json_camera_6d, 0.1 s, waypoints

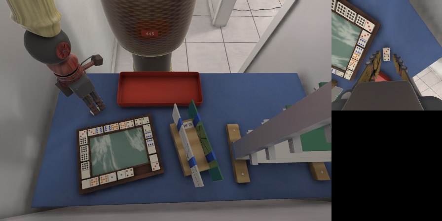R -253 -23 620, -3 42 91, -74 -62 26, 39. Base. Camera 1374, 4 -41 -91
{"arm": {"position": [-0.253, -0.023, 0.620], "rotation": [-0.674, 0.661, -0.329, -0.738, -0.623, 0.260], "gripper": 0.039}, "base": [0.000, 0.000, 0.000]}

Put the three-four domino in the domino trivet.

{"arm": {"position": [-0.252, -0.017, 0.631], "rotation": [-0.665, 0.669, -0.331, -0.746, -0.615, 0.255], "gripper": 0.039}, "base": [-0.001, 0.000, 0.000]}
